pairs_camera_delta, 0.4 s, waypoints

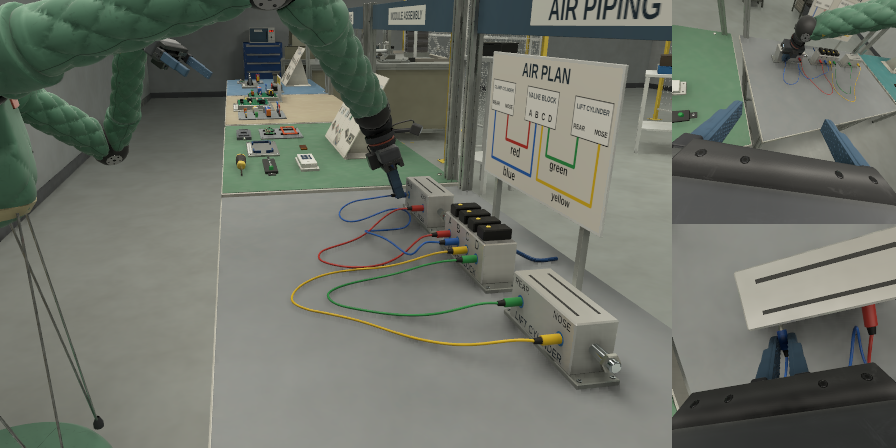R 149 -77 1402, 33 87 36, 17 32 -93, 12. L -352 -381 1474, 80 60 -11, -26 18 -95, 110. Camera 434, 0 -95 -32

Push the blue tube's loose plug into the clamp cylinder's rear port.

R: position x=+10 y=-1 z=+1 rotation rx=+0.1 ry=+0.1 rz=-0.2 grip=-12 | L: position x=+0 y=+0 z=+0 rotation rx=-0.1 ry=+0.0 rz=+0.0
